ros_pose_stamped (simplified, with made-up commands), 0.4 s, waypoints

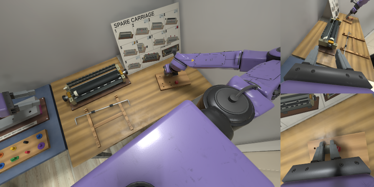R 394 -468 843, 36 -15 -92, -38 -92 0, 20. L 596 218 969, 5 -87 -50, -100 -5 0, 56. Base. Head -36 63. Camera 102 -37 1498, 37 -27 -89, -59 -81 0
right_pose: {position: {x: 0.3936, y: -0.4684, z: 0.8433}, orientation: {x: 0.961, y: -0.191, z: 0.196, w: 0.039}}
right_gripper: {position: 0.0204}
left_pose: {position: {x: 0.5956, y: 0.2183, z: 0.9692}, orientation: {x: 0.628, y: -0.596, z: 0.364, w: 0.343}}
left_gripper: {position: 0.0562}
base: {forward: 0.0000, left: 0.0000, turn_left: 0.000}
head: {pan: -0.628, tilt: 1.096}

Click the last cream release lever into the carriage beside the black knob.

right_pose: {position: {x: 0.3936, y: -0.4684, z: 0.8543}, orientation: {x: 0.961, y: -0.191, z: 0.196, w: 0.039}}
right_gripper: {position: 0.0003}
left_pose: {position: {x: 0.5955, y: 0.2185, z: 0.9693}, orientation: {x: 0.627, y: -0.596, z: 0.364, w: 0.343}}
